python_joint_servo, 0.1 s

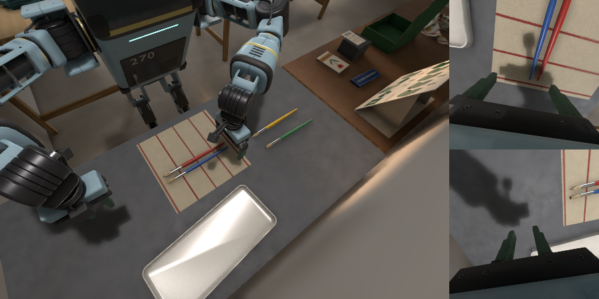R joints 132 53 -97 83 -81 96 -150, 559 -369 146, 0 0 -100, 0 100 0, 35. L joints 129 11 -106 77 -75 79 -27, 555 31 64, 0 -1 -100, -100 0 0, 108. Torso joints 407. Base. Camera 814 -209 660, -37 31 -88, 58 81 5
right.servo_j([2.308, 0.918, -1.699, 1.450, -1.414, 1.680, -2.611])
right.gripper.move(0.035)
left.servo_j([2.247, 0.199, -1.855, 1.349, -1.309, 1.376, -0.475])
left.gripper.move(0.108)
torso.move(0.407)
base.move(0.000, 0.000, 0.000)

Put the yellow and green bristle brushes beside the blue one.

left.servo_j([2.252, 0.327, -1.863, 1.417, -1.326, 1.382, -0.533])
left.gripper.move(0.110)
